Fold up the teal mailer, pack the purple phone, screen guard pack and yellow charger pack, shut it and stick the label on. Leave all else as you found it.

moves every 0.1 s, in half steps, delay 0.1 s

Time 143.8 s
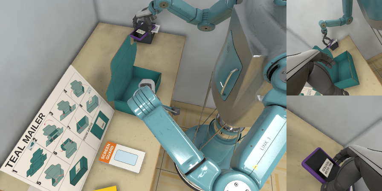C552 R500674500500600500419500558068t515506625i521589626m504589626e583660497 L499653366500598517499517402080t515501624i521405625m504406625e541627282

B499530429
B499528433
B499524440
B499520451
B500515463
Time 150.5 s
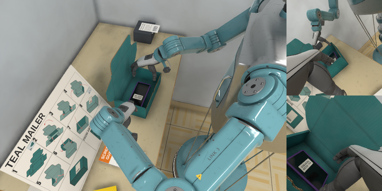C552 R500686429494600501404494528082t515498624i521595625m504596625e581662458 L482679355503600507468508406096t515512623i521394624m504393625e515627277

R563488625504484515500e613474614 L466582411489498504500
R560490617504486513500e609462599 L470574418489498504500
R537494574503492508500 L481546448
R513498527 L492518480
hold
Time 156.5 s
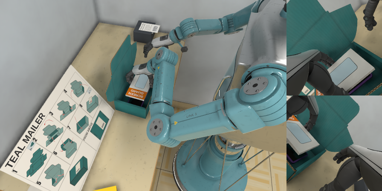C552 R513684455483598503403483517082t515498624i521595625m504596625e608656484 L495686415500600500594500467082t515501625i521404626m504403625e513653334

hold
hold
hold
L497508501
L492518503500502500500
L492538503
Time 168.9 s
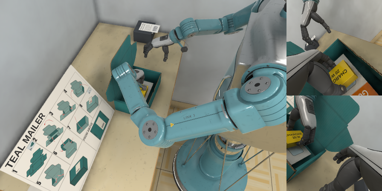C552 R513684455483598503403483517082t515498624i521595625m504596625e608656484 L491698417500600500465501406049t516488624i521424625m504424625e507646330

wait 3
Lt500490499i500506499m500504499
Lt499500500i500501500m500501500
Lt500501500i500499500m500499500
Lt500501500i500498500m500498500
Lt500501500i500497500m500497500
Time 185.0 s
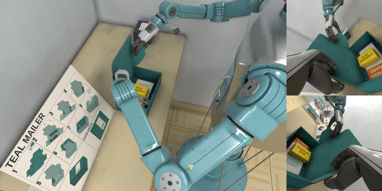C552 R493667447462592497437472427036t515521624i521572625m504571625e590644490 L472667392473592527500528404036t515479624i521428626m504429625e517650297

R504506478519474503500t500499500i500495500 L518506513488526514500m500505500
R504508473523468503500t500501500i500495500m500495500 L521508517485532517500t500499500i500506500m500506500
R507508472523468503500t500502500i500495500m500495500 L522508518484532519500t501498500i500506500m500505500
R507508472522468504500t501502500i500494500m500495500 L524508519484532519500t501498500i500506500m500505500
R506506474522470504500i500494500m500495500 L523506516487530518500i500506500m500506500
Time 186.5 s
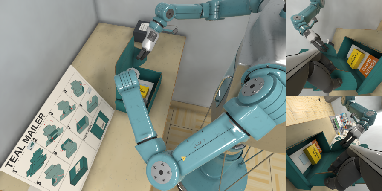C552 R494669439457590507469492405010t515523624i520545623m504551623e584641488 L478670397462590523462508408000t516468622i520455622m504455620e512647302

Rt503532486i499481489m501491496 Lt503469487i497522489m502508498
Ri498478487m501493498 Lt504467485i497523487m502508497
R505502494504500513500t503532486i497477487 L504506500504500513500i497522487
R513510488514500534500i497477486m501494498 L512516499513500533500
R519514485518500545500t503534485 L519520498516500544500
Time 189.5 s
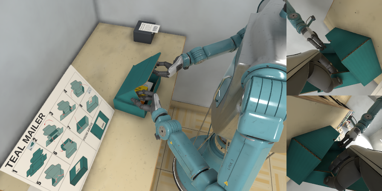C552 R510682433404509526473499404025t516519624i521559625m505559624e627666470 L488683392410509543456501410000t516469623i520458623m504457623e554664287

R546502507484488483500t499502500i500506500
R546502521470478467500t500505501 Li497519488m501510493
R539490515461478458500t500506500
R531476496457484452500t500506500
R518460469454492453500
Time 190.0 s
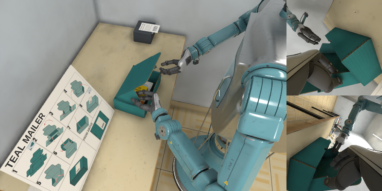C552 R522681434407536509484482403033t515521624i521569625m505569625e631653487 L488683392410509543456501410000t516469623i520458623m505457623e554664287

R506448452453500454500
R496438436453506461500
R487432428453512465500
R480430428452516471500
R478430431449520477500
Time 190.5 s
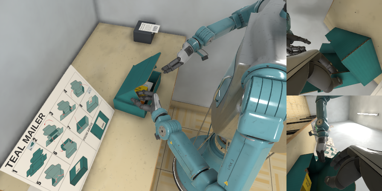C552 R522667418426566489468451419030t515524624i521569625m505569625e621651490 L488683392410509543456501410000t516469623i520458623m505457623e554664287

R476436441446524482500e485584387
R474442454444528488500e497576371 Lt503466485m501511492
R475454470443530494500e515560371
R478466487443532498500e530544377
R480480508443532503500
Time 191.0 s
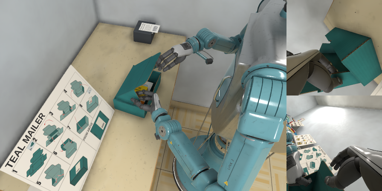C552 R516653405430565471446425462030t515524624i521569625m505569625e618670461 L488683392410509543456501410000t516469623i520458623m504457622e554664287

R485492526445532508500
R489506548445534513500
R495516560449532513500
R497516541469520509500
R499506515
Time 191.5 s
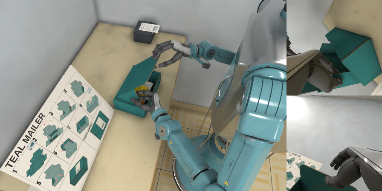C552 R512652415417543466449416517030t515524624i521569625m505569625e631674438 L488683392410509543456501410000t516469623i520458622m504457622e554664287

R499500502499502502500
hold
hold
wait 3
R499500497
hold
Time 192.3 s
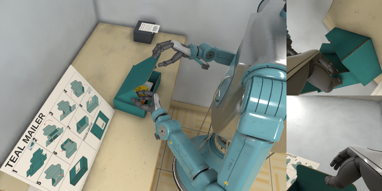C552 R512652416416542466451415519030t515524624i521569625m505569625e633674437 L488683392410509543456501410000t516469623i520458622m504457622e554664287

hold
hold
R510510498 Lt501482494i498510495m501506496
R513520493500502500500 L498500499t500499500i500501500m500501500
R489528486 L499500497t500501500i500499500m500499500
R465526480 L497500496t500501500i500498501m500498500
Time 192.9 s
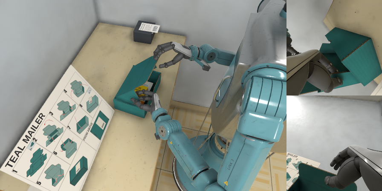C552 R514654415415542467451415519030t515524624i521569625m505569625e635674436 L488683392410509543456501410000t516471624i521458623m504457623e554664287

R474524485 Lt500501499m500498499
R500518491 L500500496t500501499i500496501m500497500
R511510496 L517498488t500506500i501484500m500486501
L533498483t500511500i501474500m500484501
L541498480t500511501i500473500m500481502
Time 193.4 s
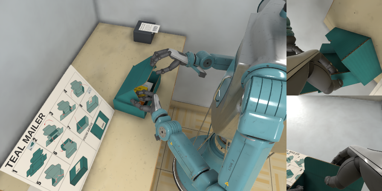C552 R510659412415542467451415520031t515524624i521570626m505569625e632674434 L489683391410509543456501410007t515474623i521453624m504451623e555664286

R503504499 L542500479498500499500t500506501i500482501m500484502
R515516496498494495500 L544518466480500486500t500501501i499493501
R529532492497486492500m499500500 L542536452462500472500t500497501i500499501m500494501
R533540492496482489500i500498499 L532538445453498463500t500496500e472458453
R532540494496482489500 L514532445453494461500t500496500e453462468
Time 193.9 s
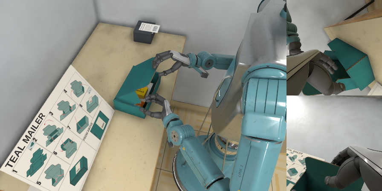C552 R513663411418544463447417518031t515524624i521570626m504569626e635673439 L500687382412524541456493411040t515483625i521427625m504429625e560658277

R528542494496482489500 L490520448452492458500e427466481
R525544495498482490500 L469508451452490458500e404470499
R522546496499482488500 L442494460454486457500
R521548497499482488500i500499500m501499499 L421482470459484457500
R516550499497482487500i500500501 L401468488467482459500
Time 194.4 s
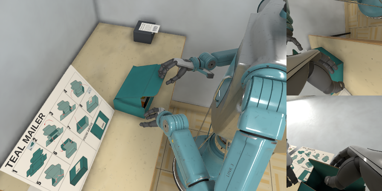C552 R521674409430550450437423510031t515524624i521569625m504570626e637670456 L497693368427567515456471415036t515479625i521428625m504428625e541650274

R513550500499482488500 L390460510473482460500
R511548501499482488500m500498499 L390456537481482462500
R508546502499484488500 L398456561491482464500
R504530502499490493500m500497499 L415464585500484469500
R502512501m500497500 L433474603507486472500
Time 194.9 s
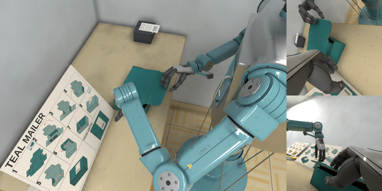C552 R525687408444556439429430501031t515524624i521569626m504571625e630664472 L471684372455589489458468415036t515479625i521428625m504428625e514648299

R502502501 L457488617512488477500
L477498623514490480500
Rm500497499 L496508625517492484500
L509516625520494487500
Rm499497499 L522522623521494490500
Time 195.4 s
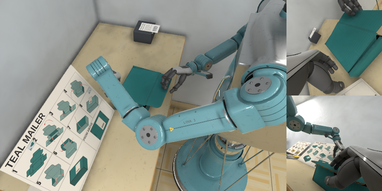C552 R526689408445556438428430500030t515524624i521569626m504570625e629663474 L462681402477597495461486409036t515479625i521428625m504428625e505643331

L527526612520496492500
L526530569
L521532521504498500500
L511522496
hold
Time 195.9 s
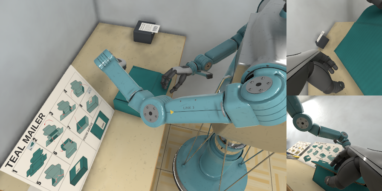C552 R526689408445556438428430500030t515524624i521569626m504569625e629663474 L468688425484599506463499407036t515479625i521428625m504428625e509643346

hold
Rm501498500 L500502500
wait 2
R503512495501500498500m500499500 L506504496
R503524490500500496500 L511506492
R503530490 L513506491
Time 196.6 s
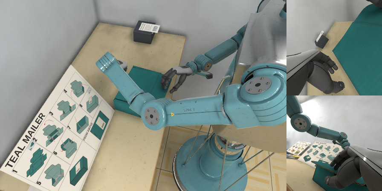C552 R526689408446557438428431500030t515524624i521569626m504568625e629663474 L469689424484599506463500407036t515479625i521428625m504428625e509645345

R499530497 L513506493
R496528503m500499500 L509506496
R494530504m500499500
R488530505m500499500
R484526505m499499500
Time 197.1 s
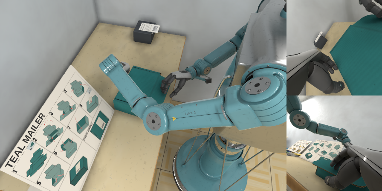C552 R526696407446557438428431500030t515524624i521569626m505570625e626664473 L471690422483598506463500407036t515479625i521428625m504428625e510647342

R481518506
R483512507
R497506501
R516500495
R532492489m499501501
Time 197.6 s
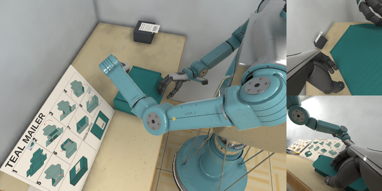C552 R523699408446557438427431500029t515524624i521569626m505568625e623665473 L471690422484598506463500407036t515479625i521428625m504428625e510647342

R538486486
R538478486
R534476486
R525480490 Li501500500
R516484495
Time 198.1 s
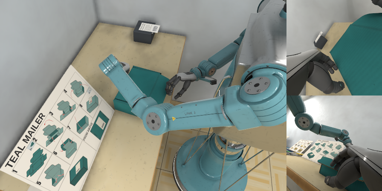C552 R532695405447558438427432500030t515524624i521569626m504569626e633664471 L471690422484598506463500407036t515479625i521428625m504428625e510647342

R513488496
R512490495
R506492496
hold
hold
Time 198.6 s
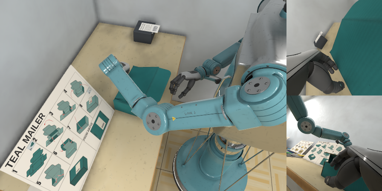C552 R536692403447558438427432500030t515524624i521569626m504569626e637664470 L471690422484598506463500407036t515479625i521428625m504428625e510647342

hold
R496472504501498494500
R491448509502498487500
R486460511500498491500
R480486508
R478502509
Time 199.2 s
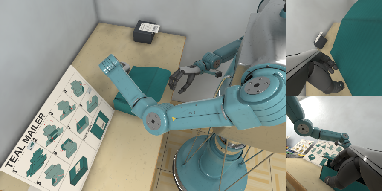C552 R534685405451561438423436499030t515524624i521569626m504569626e637663471 L471690422484598506463500407036t515479625i521428625m504428625e510647342

R478506509501500503500
R476508508500500504500m500503500
R475510510500500504500
R470512512499500506500m500506501
R466514514499500506500
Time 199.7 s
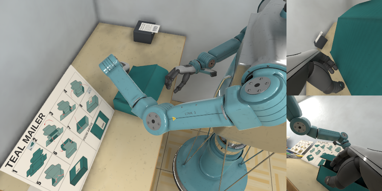C552 R529686406449559437425434498028t515524624i521569626m505565624e632663473 L471690423484598506464500407036t515479625i521428625m504428625e510647342

R464514513500502504500m499508502
R464514513500502504500
R465514512499500506500m499506501
R467514513499500506500m499505501
R467514513501500507500m499504501
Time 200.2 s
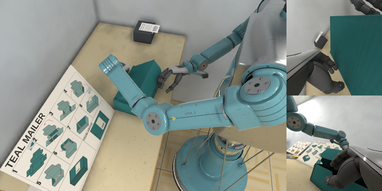C552 R520689410446556437429430499030t515524624i521569626m504570625e622663476 L471690423484598506464500407036t515479625i521428625m504428625e510647342

R470512512
R478508509501500503500 Li502500501
Rm499502500
Rm499501500
hold
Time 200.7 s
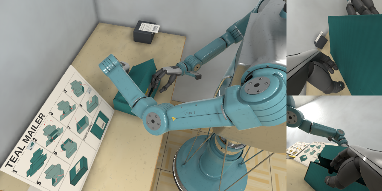C552 R515692412443554438432427499031t515524624i521569626m504572626e616662477 L471690423484598506464500407036t515479625i521428626m504428625e510647342

Rm499500500
R500502500499500506500 L504502497i501499500
R502502501499500511500m500499500 L508498497500500500500
R502502501498500513500 L520486492501500503500i501499499
R501502498500500513500 L535470488502500505500i501500499
R501502498500502513500 L550454480502500505500
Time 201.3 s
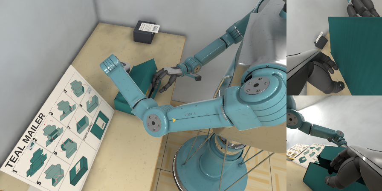C552 R515692412440550437437423499030t515524624i521569626m504569625e615663477 L473689422483598507464500407036t515479625i522427626m504428625e511649341

R501502498500502513500 L558446478
R500502500501500512500 L561446477
R502502501499500511500 L558452478i500499500
L547476481
Rm500502501 L533504487i500499501
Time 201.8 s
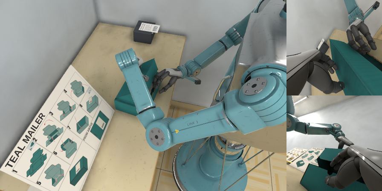C552 R515692411434543438446416499030t515524624i521569626m504569625e615664475 L487676416480598508464500407036t515479625i522428625m504428625e513653331

L524522492
R498500499500500500500m500503501 L519526494
L517526493
L514528494
Rm499505501 L511520496498502499500
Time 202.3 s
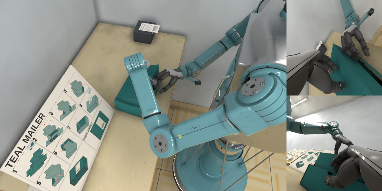C552 R515692411434542438447415499029t515524624i521569626m505567625e615664474 L493679414480598508464500407036t515479625i520428626m504428625e516656327

hold
Rm499508501
Rm499509501 L503508499i502499500
Rm498510502
L508514497
R498496504m498511502 L513518496i503499500
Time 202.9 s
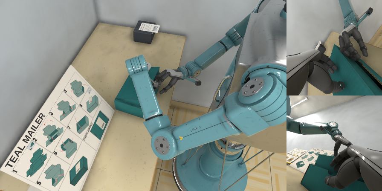C552 R516693411434542438447415499028t515524624i521569626m504566624e615664474 L494681414480598508464501407036t515479625i520428625m504428625e517657326

R510492498 L514524494
R524488492m499512502 L512528495i503498501
R533486487 L509530496e514512498
R538488492501502498500m500502501 L504524497
R536478531510510494500m501494499 L503520499
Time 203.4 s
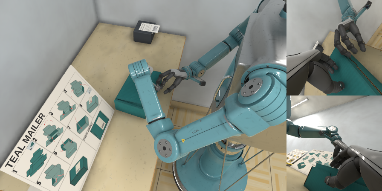C552 R521690409434542438447415500034t515524624i521569626m503577626e619664474 L497686413481598508464500407036t515479625i523427626m504428625e519659325

R532468574519518485500m501493499 L503520499
R531462594522522482500 L502518501
R528462597522524482500 L503516499i499500500
R526462596523524480500m500499500 L500510500
R525464589522522482500m500499500
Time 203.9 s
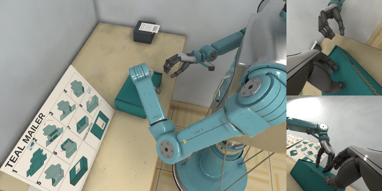C552 R529682430432561459435424496031t515524624i521569626m504570625e640658478 L497689413481598508464500407036t515479625i522428625m504428625e521660324

R516478557514514489500 L498508499
R504492522
R498500504 Li500498500
R497502501500502500500
hold
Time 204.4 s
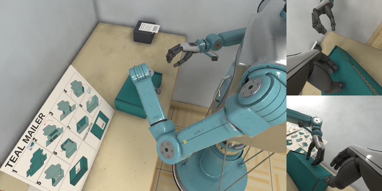C552 R532679440434568470429429495030t515524624i521569626m504569625e650655475 L497690413481598508463501407035t515479625i521428625m504428625e521660324

R500500500
R500500509499502502500t500502500i500498500m500498500 L498504499i499498501
R498508553502510505500t500503499i500496499 L498484499
R497518599507520508500t501509498i500492498m500496499 L498456499500502500500
R498520624508524511500t500501500i500499500m500499500 L504414496512506495500i500501500
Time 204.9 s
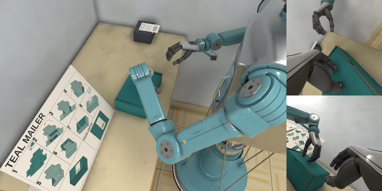C552 R532680448431567474431428498026t515526624i521566625m504568625e651654475 L497687412481598508463500407036t515479625i521426626m504428625e521660324

R499520627510524512500t500505499i500497499m500498499 L513388491525510486500
R497520626510524512500t499497501i500504501m500501500e496482522 L520388492533516479500
R496520628510526512500e489490517 L519408494535518475500
R496522628508526511500 L497478487524512474500
R496522628508526511500 L473550473510504476500
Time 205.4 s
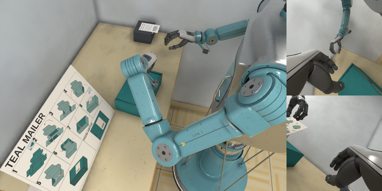C552 R531685482421561496439421506024t515528624i521566625m504567625e650648482 L502663412498595532455528415036t515479625i521427626m504428625e517657322

R496522628510526512500 L449584454493496483500
R495522627510526512500 L435580438482490491500
R496522625508526511500 L426566425475486496500
R496520616509526509500 L428548424473486500500
R496514574506516505500 L453526450
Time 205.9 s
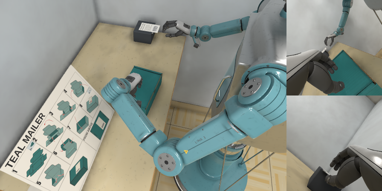C552 R531690517416552518450414513025t515527624i521567625m504567625e642651485 L487681396507597521464522409036t515479625i521427626m504428625e518657315

R499506529 L483510480493496501500
R501502503500502500500
hold
R496502498
R480504504
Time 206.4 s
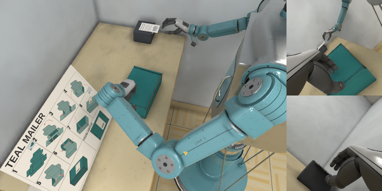C552 R530691523417550523452413513025t515527624i521567625m504567625e637652485 L483684392506598516467517407036t515479625i521427626m504428625e516655313

R464504509
R459502511
R464502509
R469500509
R471500508
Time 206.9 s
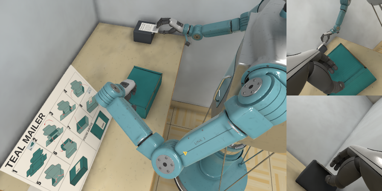C552 R522692525417550523452413513025t515527624i521567625m504567625e630654485 L483684392506599516467517407036t515479625i521427626m504428625e516655313

R481500506
hold
hold
hold
Rt500504500i500495500m500496500
hold
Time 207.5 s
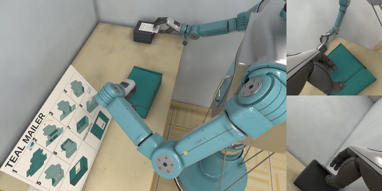C552 R519692526417550523452413514025t515527624i521567626m504567625e626655486 L483684392506598516467517407036t515479625i521427626m504428625e516655313

Ri500494500m500496501
Rt500503500i500494499m500496500
Rt500503500i500494500m500495500
Ri500495500m500494500
Rt500503500i500496500m500495500
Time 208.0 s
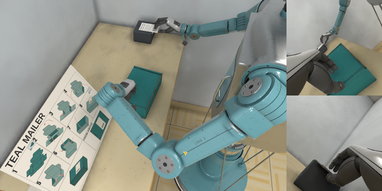C552 R519692526417550523452413513011t515532624i521558625m504560625e626655486 L483684392506598516467517407036t515479625i521427626m504428625e516655313

Rt500503501i500494500m500495500
Rt500503501i500495500m500495500
Rt500504500i500496500m500495500
Rt500506500i500498500m500496500
Rt501515495i499490496m500496498
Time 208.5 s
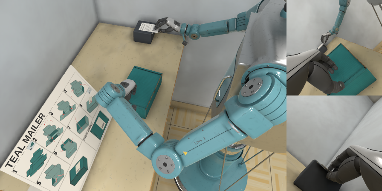C552 R519692526417550523452413513002t515535625i521553626m504553626e626655486 L483684392506598516467517407036t515479625i521427626m504428625e516655313

Rt503528487i498480490m501492494
Rt505537479i497473485m501487492
Rt505533481i497473484m501487492
Ri497472485
Rm502487493
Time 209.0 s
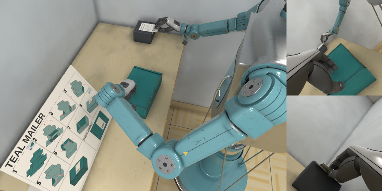C552 R519691526416549524453413513000t515541623i521551625m503552625e626655486 L483684392506598516467517407036t515479625i521427626m504428625e516655313

hold
hold
Re501494507
R501510498e499486515
Re496480521
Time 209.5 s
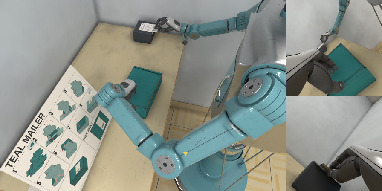C552 R519690526416549524453413513000t515541623i521550626m501552624e626654486 L483684392506598516467517407036t515479625i521427626m504428625e516655313

Re496476522
Re493476523
Re491476522
Re489476521
Re488476519
